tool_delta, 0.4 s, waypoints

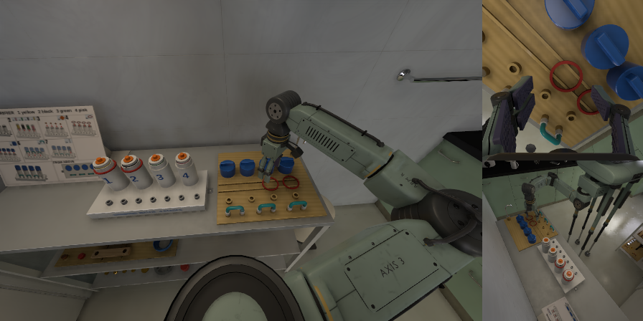R 109 442 394, 0 100 0, 63 0 77, 78. Base. Head -5 45. Camera 548, 0 71 71, 100 0 0

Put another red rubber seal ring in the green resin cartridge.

R493506521499499501500 B500500500
